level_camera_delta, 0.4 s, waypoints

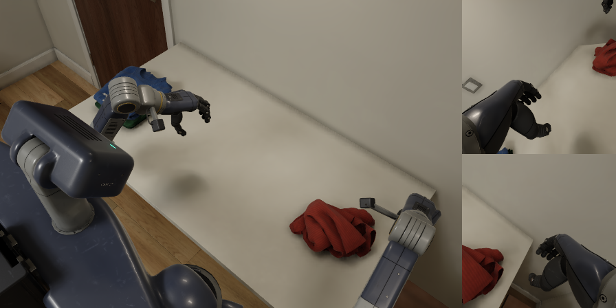R 428 892 534, 12 97 19, 60 -22 77, 45, tips 15 19 124, 21 78 125, 4 80 125, -13 80 122, -27 82 109. L -99 835 800, 22 97 13, -83 26 -49, 58, tips 15 -11 124, 21 -83 125, 4 -83 125, -13 -83 122, -27 -86 109. Base. Camera 1897, 0 77 64, 100 0 0

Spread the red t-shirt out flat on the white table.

R454541475528458489504t500496500i500501500m500500500r500499500 L500500500500500500501i500500500m500500500r500500500l500501500 B500500500
